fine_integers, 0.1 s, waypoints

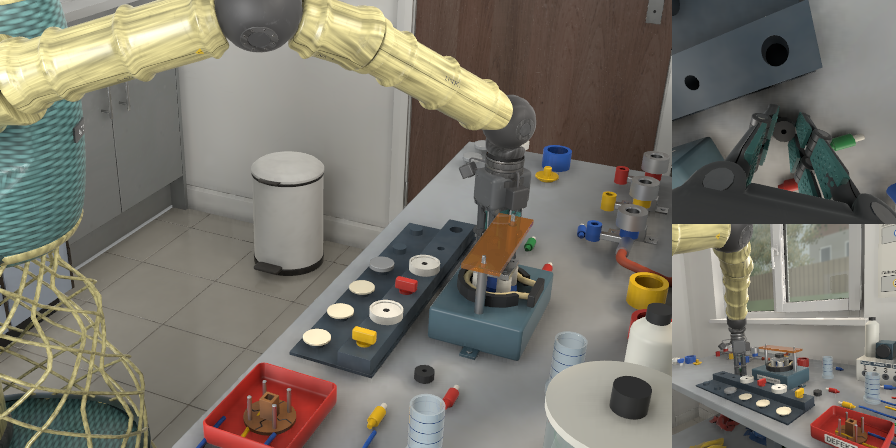R 935 -104 21, 0 0 -100, 86 50 0, 24. Camera 680 -1482 747, -1 90 -45, 100 2 1
93488,-10409,2143,15659,27224,40,2422

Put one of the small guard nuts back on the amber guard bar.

93453,-10907,6876,13388,28388,67,1654
